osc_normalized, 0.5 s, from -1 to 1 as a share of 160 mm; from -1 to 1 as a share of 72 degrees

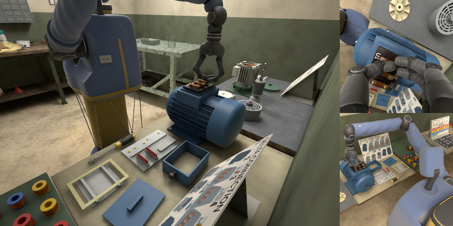R 685 225 266, -1 0 -100, 87 48 -1, 0, tips 0 -12 159, 15 5 158, -15 12 161. Camera 1155 -418 534, -65 57 -51, 65 76 2

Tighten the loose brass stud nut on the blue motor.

[0.003, 0.003, 0.016, 0.004, -0.001, 0.002, 0.94, 0.000, -0.057, 0.024, 0.000, 0.023, 0.000, 0.000, 0.069, 0.023]
